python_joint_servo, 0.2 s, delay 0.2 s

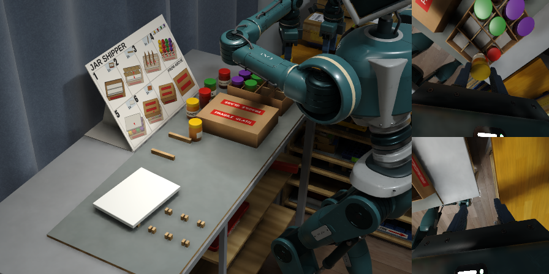R joints 120 66 -121 120 -82 82 35, 383 -290 125, 0 0 -100, 26 -96 0, 60. L joints 92 3 -81 88 92 -99 -47, 402 -72 167, 0 0 -100, 74 -68 0, 41. Torso joints 358. Base. Camera -711 1377 1120, 59 -57 -58, -70 -72 0
right.servo_j([2.088, 1.153, -2.104, 2.097, -1.425, 1.426, 0.610])
right.gripper.move(0.060)
left.servo_j([1.604, 0.044, -1.413, 1.537, 1.600, -1.728, -0.815])
left.gripper.move(0.041)
torso.move(0.358)
base.move(0.000, 0.000, 0.000)

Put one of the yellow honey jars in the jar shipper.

right.servo_j([2.089, 1.156, -2.103, 2.098, -1.423, 1.427, 0.609])
left.servo_j([1.577, -0.028, -1.467, 1.497, 1.568, -1.668, -0.818])
left.gripper.move(0.036)
